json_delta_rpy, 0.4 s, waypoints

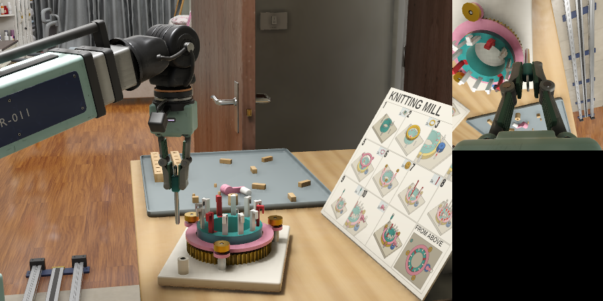R 539 -23 153, 0 0 -100, -54 84 0, 13. Base. Camera -222 -818 479, 72 65 -24, 66 -75 -1

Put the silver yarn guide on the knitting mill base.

{"arm": {"position": {"x": 0.4, "y": 0.0, "z": 0.1}, "rotation": {"roll": 0.1, "pitch": -0.1, "yaw": 0.2}, "grip": 0.00}, "base": {"forward": -53.9, "left": -66.0, "turn_left": -0.1}}
